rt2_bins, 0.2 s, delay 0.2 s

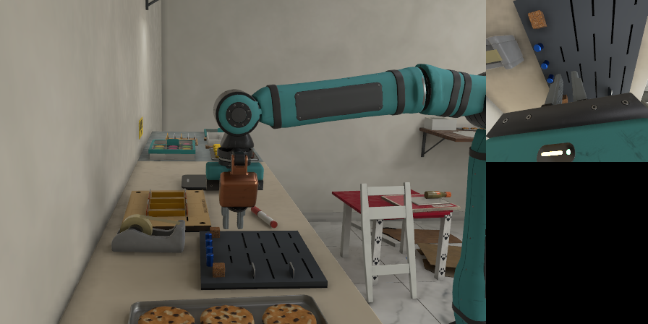R 597 -179 80, 0 -1 -100, -94 33 0, 18. Base. Camera 999 682 404, -43 -88 -20, -90 43 3

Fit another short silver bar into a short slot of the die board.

0 129 151 122 128 128 127 214 128 128 128
